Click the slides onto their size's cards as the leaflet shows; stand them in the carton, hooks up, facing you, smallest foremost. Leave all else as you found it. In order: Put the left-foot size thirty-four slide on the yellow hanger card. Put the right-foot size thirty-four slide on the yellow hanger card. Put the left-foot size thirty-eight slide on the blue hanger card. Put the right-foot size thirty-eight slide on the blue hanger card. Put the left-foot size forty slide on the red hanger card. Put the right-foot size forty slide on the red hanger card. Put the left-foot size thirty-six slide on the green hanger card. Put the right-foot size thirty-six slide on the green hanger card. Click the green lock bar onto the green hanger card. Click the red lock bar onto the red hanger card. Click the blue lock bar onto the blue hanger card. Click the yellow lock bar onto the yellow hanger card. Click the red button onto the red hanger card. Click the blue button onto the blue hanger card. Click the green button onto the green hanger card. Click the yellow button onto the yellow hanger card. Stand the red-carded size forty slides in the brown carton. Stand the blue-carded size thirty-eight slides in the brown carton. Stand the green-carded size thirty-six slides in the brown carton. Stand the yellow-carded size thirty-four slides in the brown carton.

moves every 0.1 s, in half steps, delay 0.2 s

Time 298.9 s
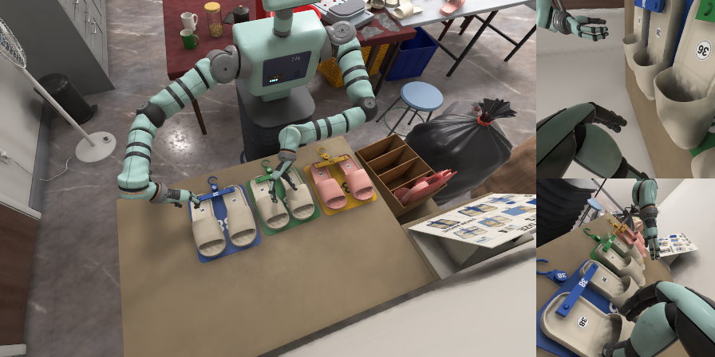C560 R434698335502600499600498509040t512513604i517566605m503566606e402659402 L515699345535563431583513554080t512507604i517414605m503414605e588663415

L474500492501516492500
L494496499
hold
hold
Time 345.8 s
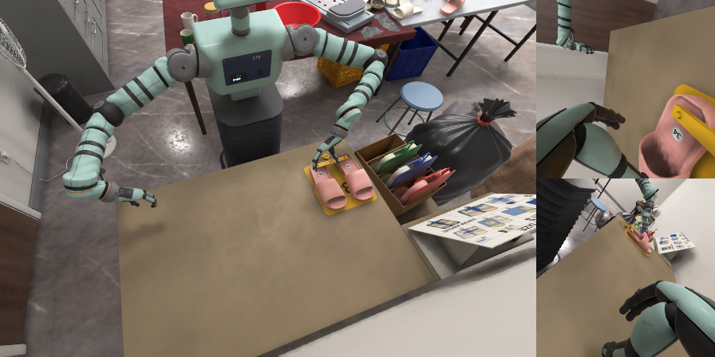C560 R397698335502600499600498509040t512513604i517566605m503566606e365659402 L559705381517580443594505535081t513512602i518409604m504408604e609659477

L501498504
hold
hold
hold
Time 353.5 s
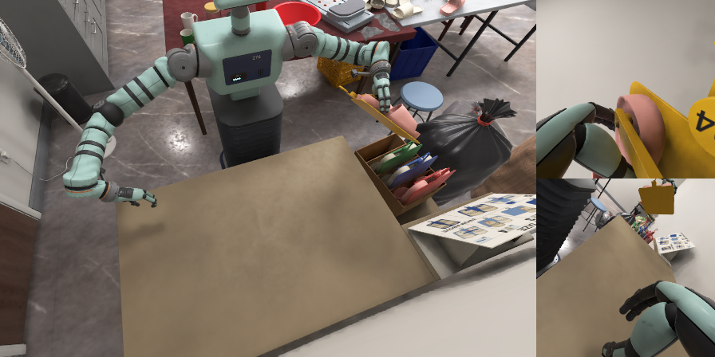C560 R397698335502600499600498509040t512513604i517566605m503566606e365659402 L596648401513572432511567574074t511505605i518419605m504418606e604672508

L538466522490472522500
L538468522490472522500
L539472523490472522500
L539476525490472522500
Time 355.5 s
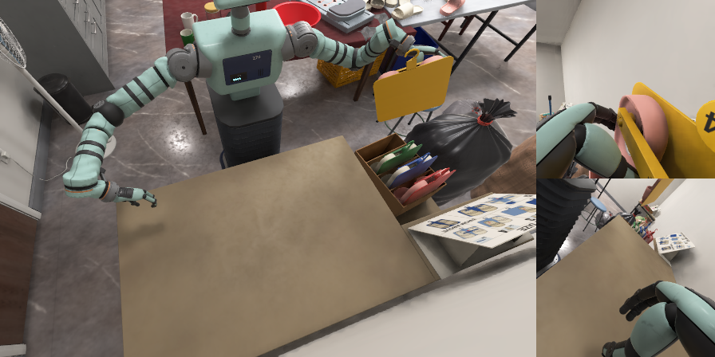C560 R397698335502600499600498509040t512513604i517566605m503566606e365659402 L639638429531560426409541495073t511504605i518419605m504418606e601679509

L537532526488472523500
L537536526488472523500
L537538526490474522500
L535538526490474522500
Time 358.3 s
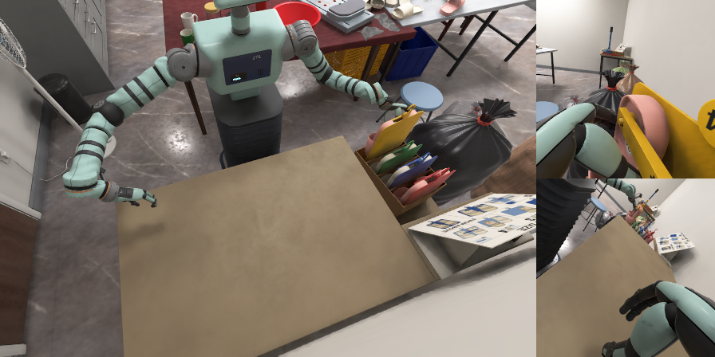C560 R397698335502600499600498509040t512513604i517566605m503566606e365659402 L656714443539558429412500452073t513505605i517420605m504418606e572706518

L501566496e487514486
L502564498e487512484
L500566498e487512482
L500564500e489510482
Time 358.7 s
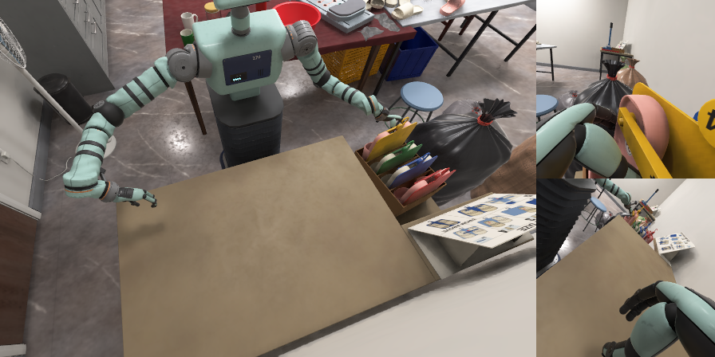C560 R397698335502600499600498509040t512513604i517566605m503566606e365659402 L657729441539558429412500452073t512505605i517420605m504418606e568710515

L500560500t502474502m500513500e491510481
L500548502
L498534502
L498518502
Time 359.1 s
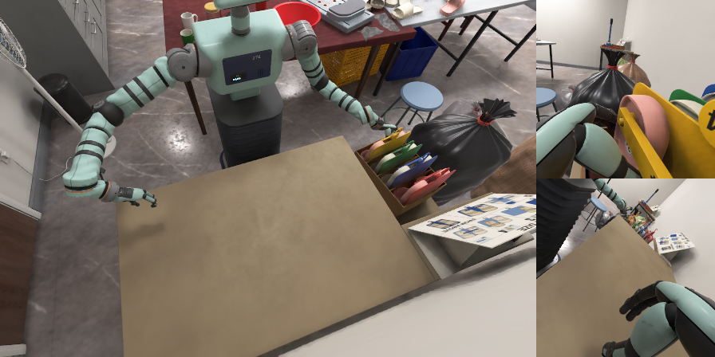C560 R397698335502600499600498509040t512513604i517566605m503566606e365659402 L657744440539558428412500452073t512505605i517420605m504418606e566712512

hold
hold
hold
hold
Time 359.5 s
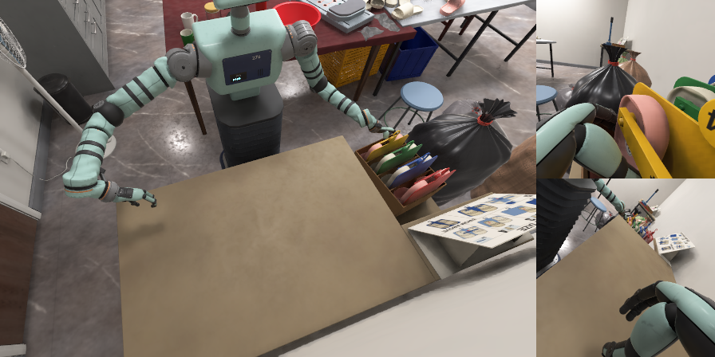C560 R397698335502600499600498509040t512513604i517566605m503566606e365659402 L657747441539558429412500452073t513505605i518420606m504418606e564713510

Lt501487502i500510501m500507500
L500496502t499500500i500501500m500501500
Lt500501499i500499500m500499500
L501496504
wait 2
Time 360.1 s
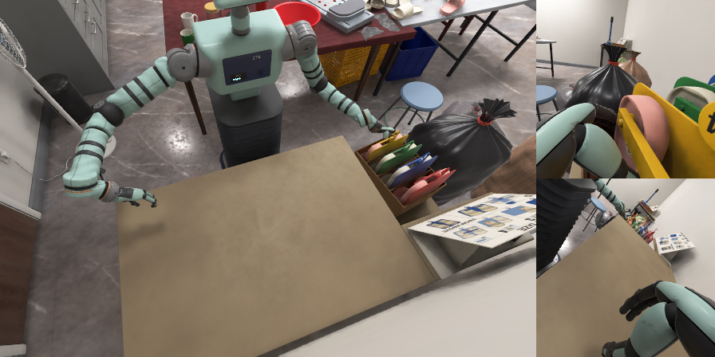C560 R397698335502600499600498509040t512513604i517566605m503566606e365659402 L657747441539558429412499452077t512507604i518419605m504417606e564713510

hold
L488478523t501499501
L474458545
L470440556t501500500i500498500m500498500e480482571
L470424556t500502500i500494500m500496500e487474574
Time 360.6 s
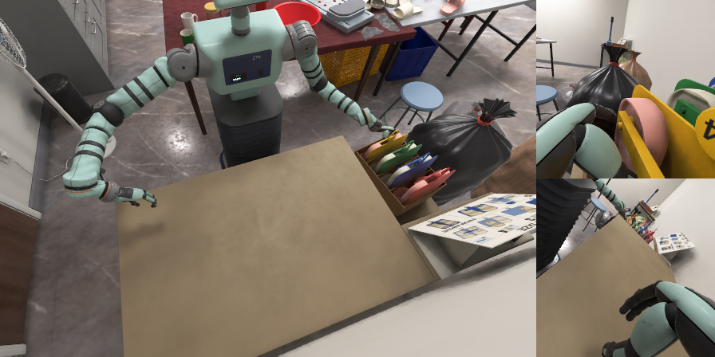C560 R397698335502600499600498509040t512513604i517566605m503566606e365659402 L656745443539558429412499452076t512507604i518419605m504417606e564713512

L476412547m500496500e495472564
L484406535t500501500e505472550
L490412524t500501500i500499500m500498499e511474537
L495428517e513476526
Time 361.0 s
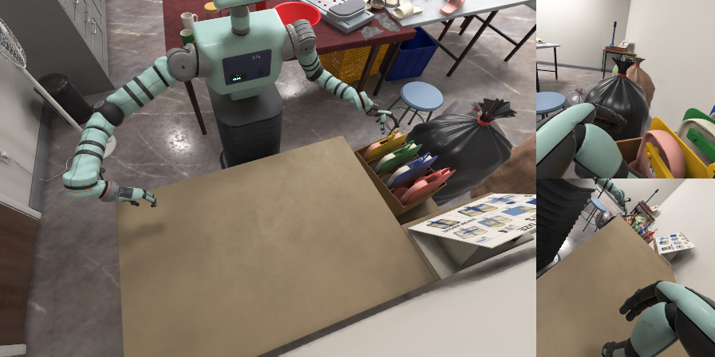C560 R397698336502600499600498509040t512513604i517566605m503566606e365659402 L649730454539558429412499452081t513508604i518414605m504414606e560708527

L498458511
L499484504
hold
hold
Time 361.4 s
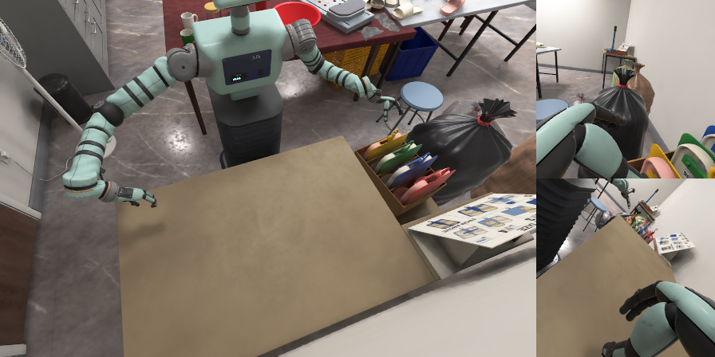C560 R397698335502600499600498509040t512513604i517566605m503566606e365659402 L648715458539558428412499452081t513509604i518413605m504412605e562703533

hold
hold
hold
hold
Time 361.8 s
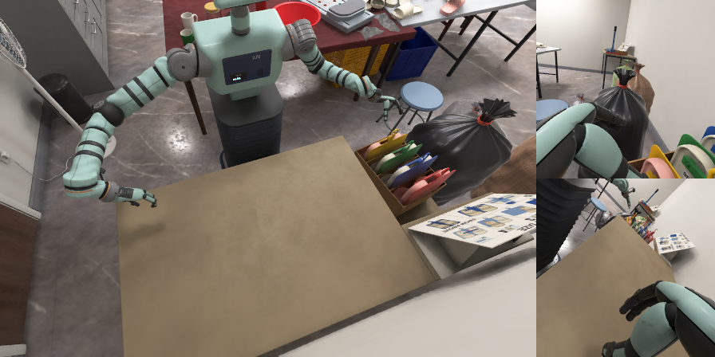C560 R397698335502600499600498509040t512513604i517566605m503566606e365659402 L648715458539558428412499452081t513509604i518413605m504412605e562703533

hold
hold
hold
hold
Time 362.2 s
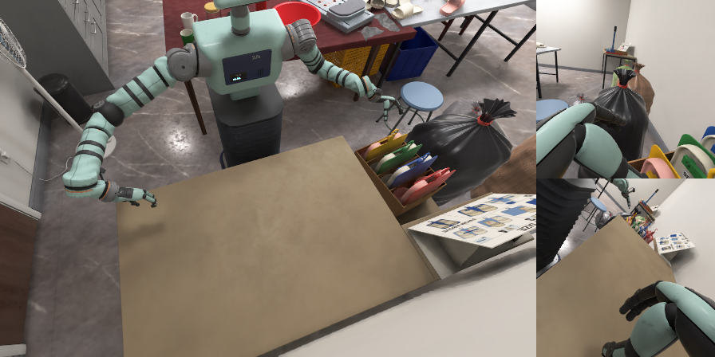C560 R397698335502600499600498509040t512513604i517566605m503566606e365659402 L648715458539558428412499452081t513509604i518413605m504412605e562703533

done
